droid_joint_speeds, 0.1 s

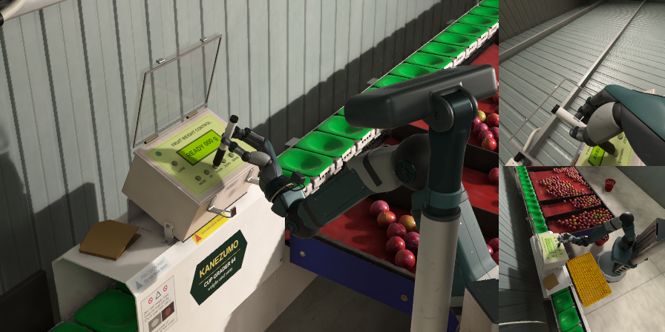R joints -31 23 114 -76 100, 581 351 220, 24 84 49, 91 -37 18, 12, tips 15 34 124, 22 60 125, 4 60 124. Torso joints 460. Camera -941 616 973, 87 -17 -47, -21 -98 -2

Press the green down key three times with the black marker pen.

[-0.01, 0.06, -0.03, -0.04, 0.00, 1.00, 0.000, 0.000, 0.000, 0.000, 0.000, 0.000, 0.000, 0.000, 0.000, 0.001]
